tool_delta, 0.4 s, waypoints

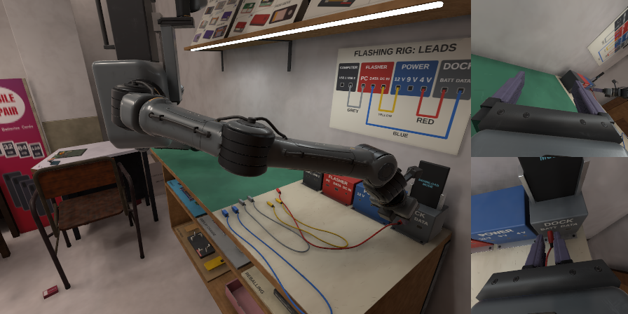R 462 414 573, 59 72 38, 54 0 -84, 21. L 68 374 1147, 99 7 -11, -6 -47 -88, 94. Base. Camera 478, -1 36 93, 100 3 0

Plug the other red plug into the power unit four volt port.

R500467457519499480500 L500500500 B500500500
